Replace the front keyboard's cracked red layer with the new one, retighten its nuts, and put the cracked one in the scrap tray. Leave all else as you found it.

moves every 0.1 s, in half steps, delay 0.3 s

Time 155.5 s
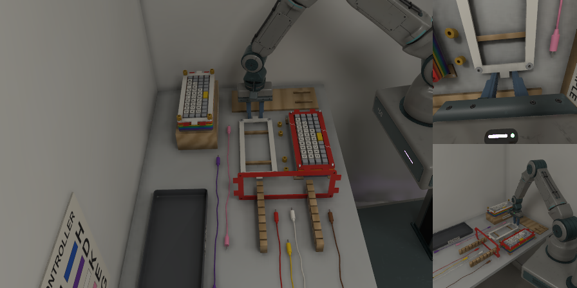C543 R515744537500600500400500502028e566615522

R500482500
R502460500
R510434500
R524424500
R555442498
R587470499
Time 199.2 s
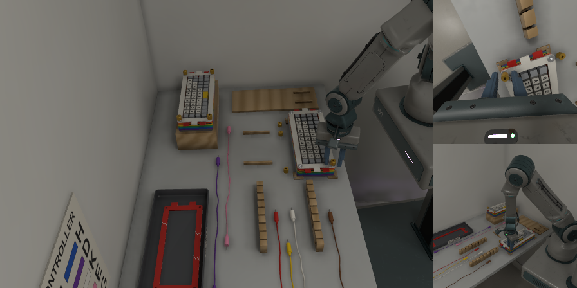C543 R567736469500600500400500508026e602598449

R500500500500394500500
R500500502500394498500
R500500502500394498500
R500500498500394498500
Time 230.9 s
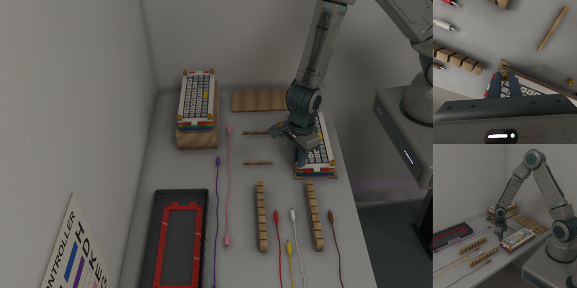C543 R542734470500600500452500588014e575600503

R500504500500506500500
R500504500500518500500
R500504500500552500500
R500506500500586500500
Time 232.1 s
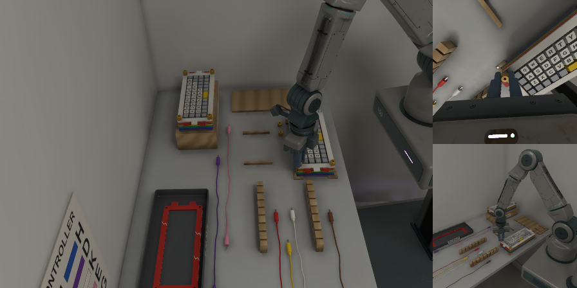C543 R543734471500600500574500567014e579598490

R497502495500606502500
R495502495500608502500
R495502495500608502500
R493502495500608502500
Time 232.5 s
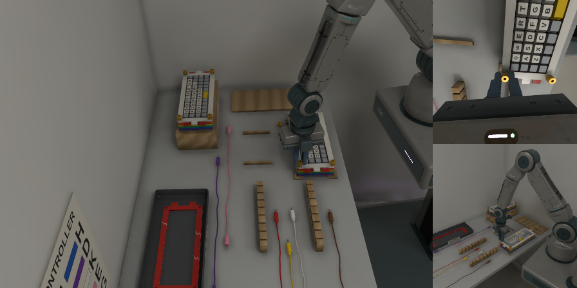C543 R544734471501600500600499495014e581597482

R493502495499606504500
R493502495499606504500e513506455
R493502495499608504500e513506455
R492502497499608504500
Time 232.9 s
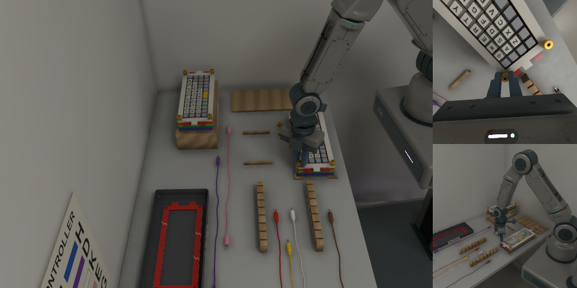C543 R544735470501600500567499426014e583597475

R490502497499608504500
R490502497500608502500
R490502499499608504500
R492502501501606504500
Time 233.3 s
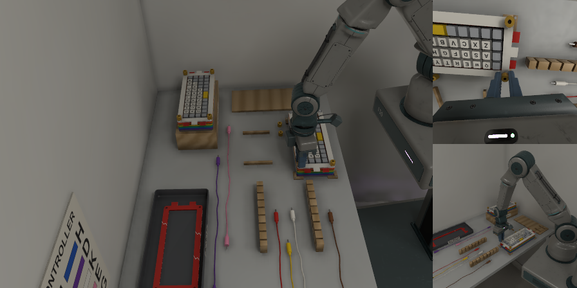C543 R544735470501600500495500400014e585599466

R492502501501606504500
R492500501499608504500
R492500501500608502500
R494500501500608502500e513522451
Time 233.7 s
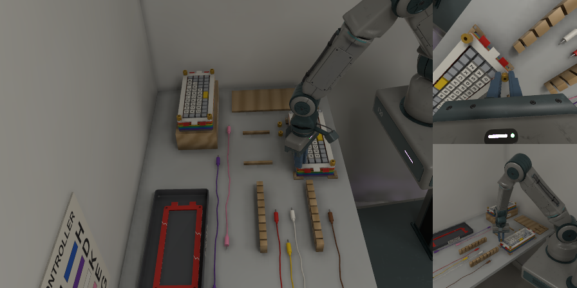C543 R544735470501600500426501433014e588601458

R494500501501608504500
R494500501501608504500
R496500501499606504500
R496500501500606502500
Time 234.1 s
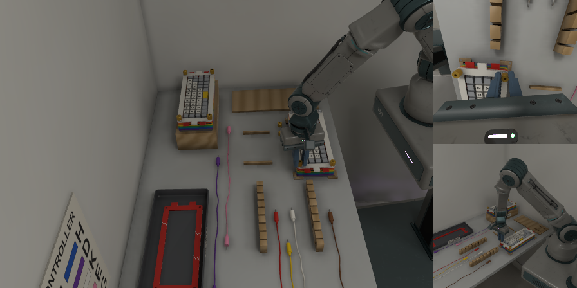C543 R544735469501600499400501496014e590604451

R498500500500608502500
R498500500500608502500
R498500500500606502500e514530458
R498500498500598502500
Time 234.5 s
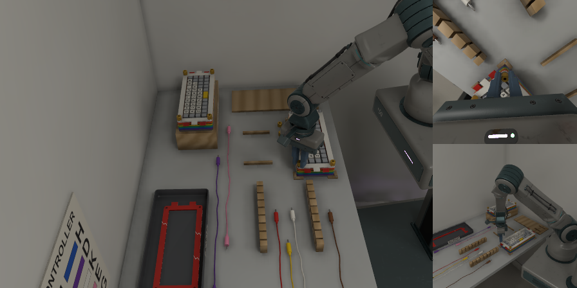C543 R544735470501600500434501575014e593610441

R498500498500562502500
R500500498500524502500
hold
hold
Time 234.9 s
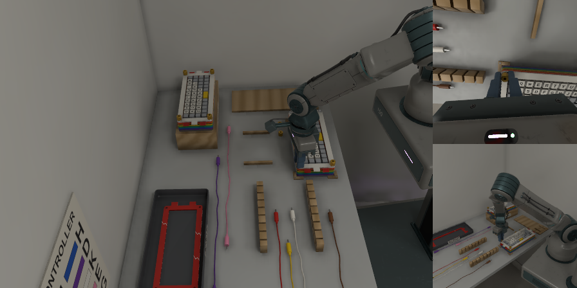C543 R543735470500600500493500600014e595615434

R501500496500492500512
R501500496500480500500
R500500498500446498500
R500500502500414498500
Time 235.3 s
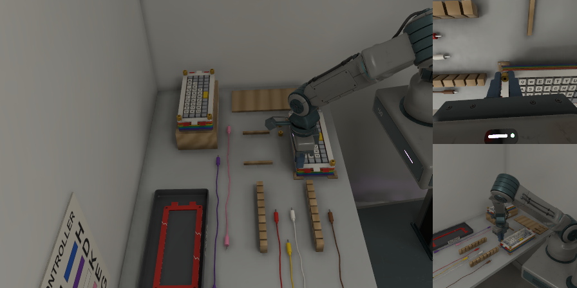C543 R543735470500600500494500600015e596615434

R500500502500398498500e489476531
R500500500502394500500
R500500500502394500500
R500500502500394498500
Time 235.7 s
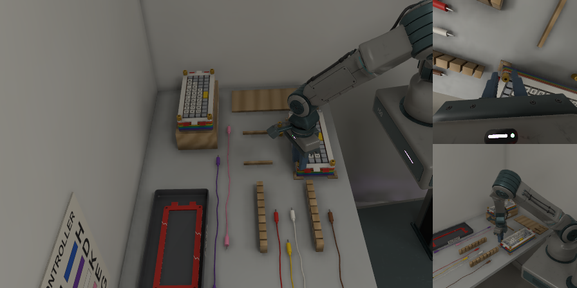C543 R543735470500600500443500582026e594611439

R499500504500394498500
R500500502500394498500e488480537
R500500500500394498500
R500500498500394498500
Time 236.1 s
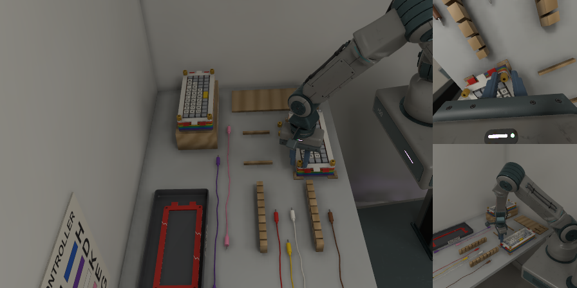C543 R543735470500600500404500527026e592607445

R500500500500394500500
R500500502500394500500
R500500500500394498500
R500498500500394498500
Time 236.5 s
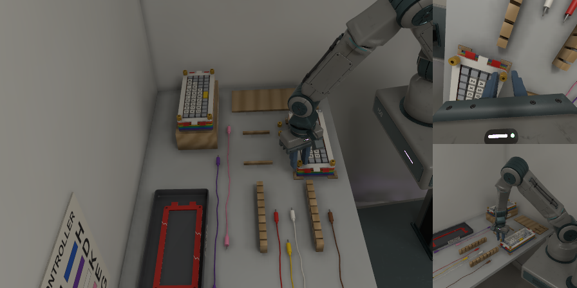C543 R543735470500600500413500451026e589603453

R500500500500396500500
R500500502500396500500e491492531
R500500500500394498500
R500500500502394498500
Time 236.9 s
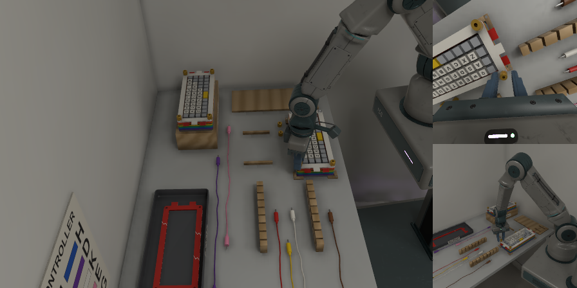C543 R543735470500600500483500401026e585599465

R500500500500394500500
R500500500500394500500
R502500500500396498500
R500500500500396498500
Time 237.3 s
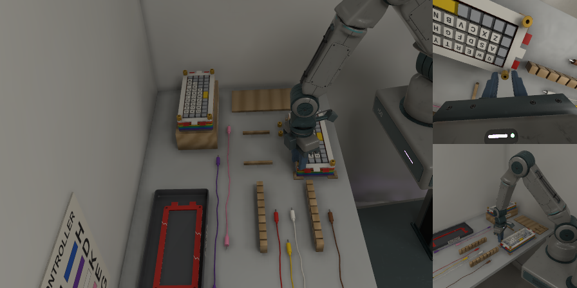C543 R543735470500600500558500419026e583598472

R500500500500394500500
R500500502500394500500
R500500500500396500500
R500500500500396498500
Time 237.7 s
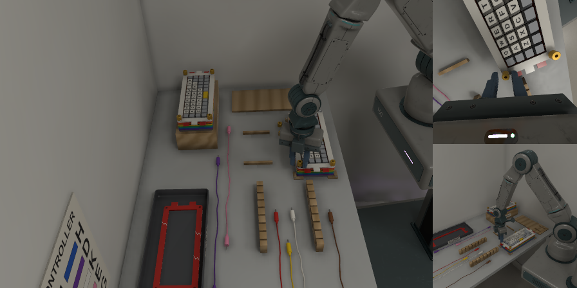C543 R543735470500600500597500474026e582598478

R502500500500394498500e491502531
R500500500500394500500
R500500500500394500500
R500500500500396498500
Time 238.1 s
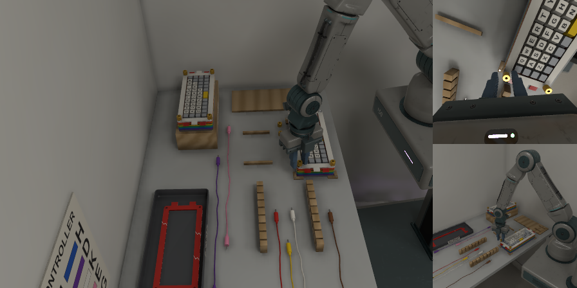C543 R543735470500600500581500558026e579598487

R500500500498396498500
R500500500498394500500e490506537
R502500500500394500500
R502500500500402500500
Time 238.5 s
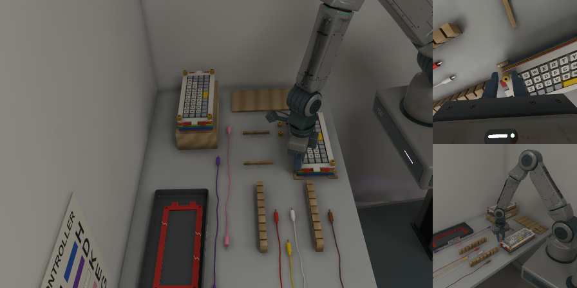C543 R543735470500600500526500597026e577598493

R500500500500438500500
hold
hold
hold
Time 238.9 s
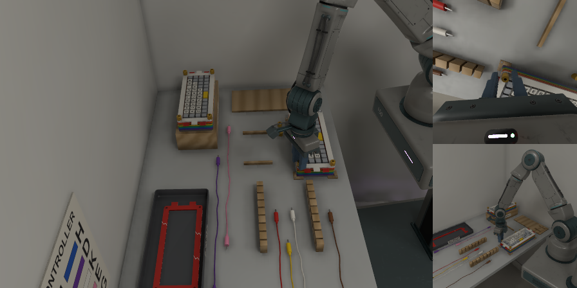C543 R542734470500600500453500588026e575600502

R500500500498500500474
hold
hold
hold
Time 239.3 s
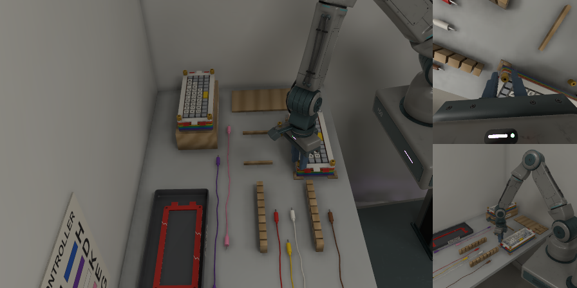C543 R542734470500600500451500587024e575600502

R500500500500504498500
R500500502500524500500
R500500502500548500500
R500500500502578500500
R500500500502598500500
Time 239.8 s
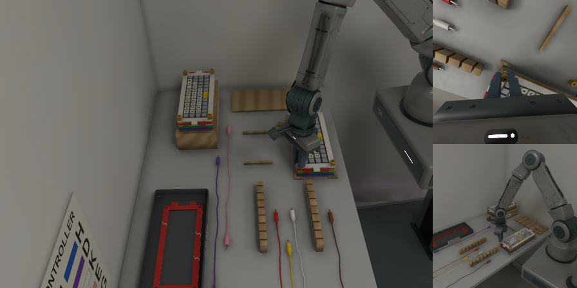C543 R542734470500600500454500589013e575600502

R500500500500608500500
R500500500500610502500
R500500498502610502500
R500500498502610500500e513494453
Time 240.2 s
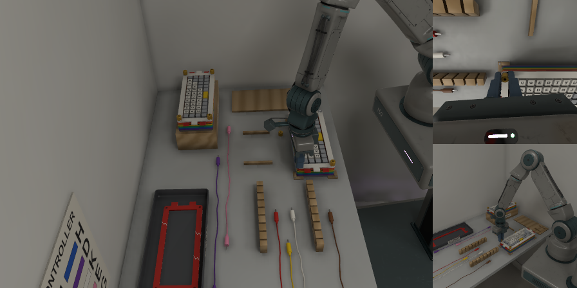C543 R543735470500600500513500599013e577599495

R498500498500610500500
R499500496500610502500
R497500495500610502500
R497500495500610502500
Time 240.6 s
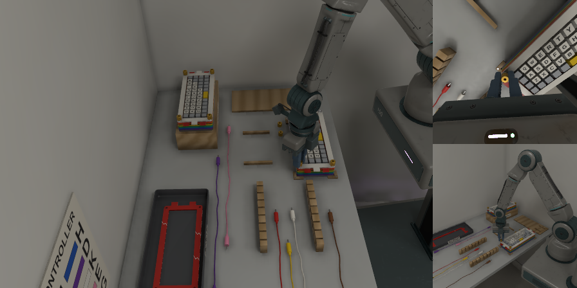C543 R543735471500600500581500558013e579598487

R497500495500610502500
R495500495500608502500
R494500497500608502500e510502459
R492500497499610504500
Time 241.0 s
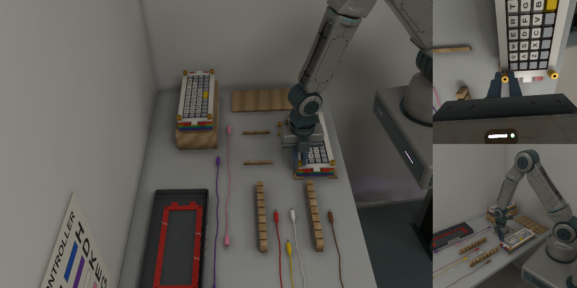C543 R544735471500600500600500491013e581597481

R492500497499610504500
R492500499499610504500
R492500499499610504500
R490500500501610504500
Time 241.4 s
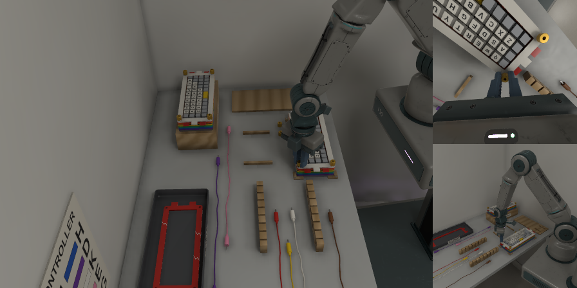C543 R544735470501600500554500416013e584598471

R490500500501610504500
R490500502501610504500
R491500503501610504500e515514454
R491498505501610504500e515518452
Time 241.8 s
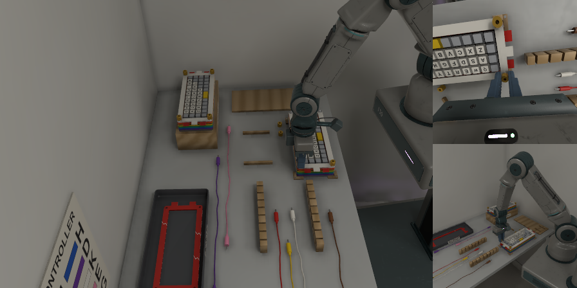C543 R544735470501600500475500403013e586600463

R491498505501610504500e515518454
R493498505501612504500e515520456
R493498505502612502500
R495498505502610502500
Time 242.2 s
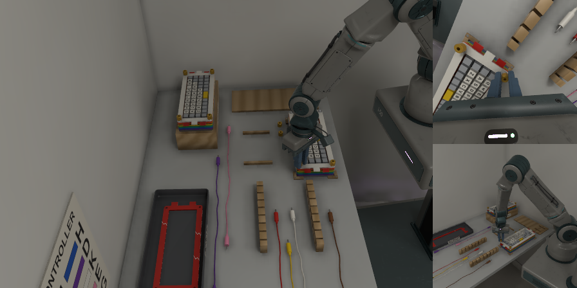C543 R544735469501600499413501451013e589603453

R495498505502610502500
R497498506502610502500
R497498506502610502500e515528456
R497498504502610502500
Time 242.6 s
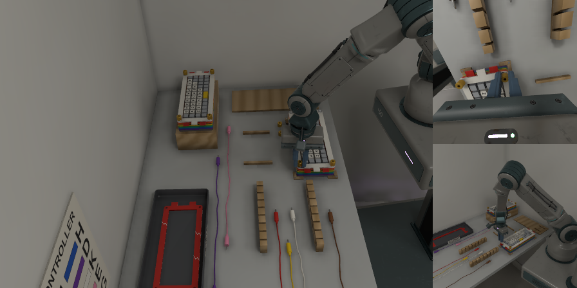C543 R544736469501600499405501531013e592608445

R499498504502610502500
R500498502500602502500
R500498502500564502500
R500498502502524502500
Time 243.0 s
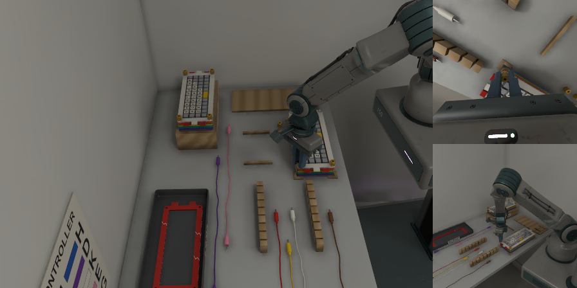C543 R543736470501600499458501591013e594613436

hold
hold
hold
hold
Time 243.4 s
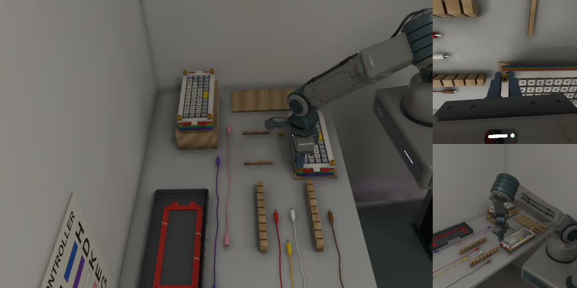C543 R543736470500600500495500600013e595615434

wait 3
R502496500500494500513
R502496500500482500500e502498500
R502496502502448500500
R500500500502414498500
R498502500502398498500
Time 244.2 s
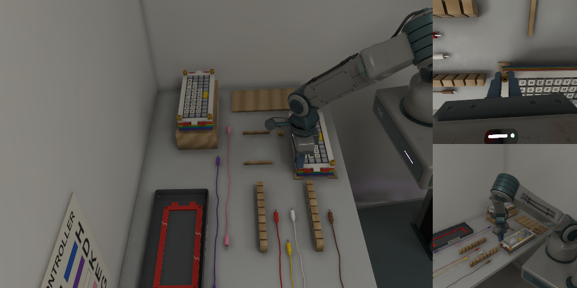C543 R543736470500600499492501600026e595615434

R498500502500394498500
R502500500500394498500e488476537
R500500500500394500500
R500500500500394500500
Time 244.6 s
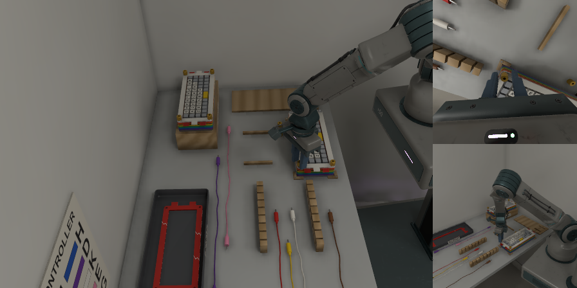C543 R543735470500600500435500576026e593610441

R500498502500394498500
R500500502500394498500e489482535
R500500500500394498500
R502500500502394498500
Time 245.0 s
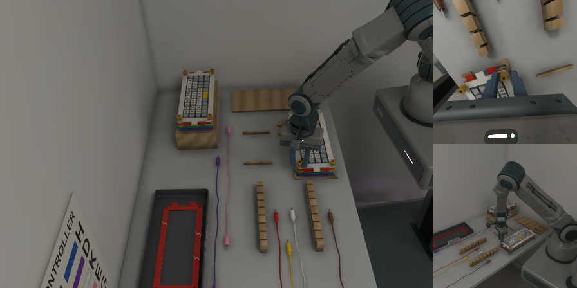C543 R543735470500600500400500507026e590605450

R500500500500396500500
R500500500500396500500
R500500500500394498500
R500500500500394498500
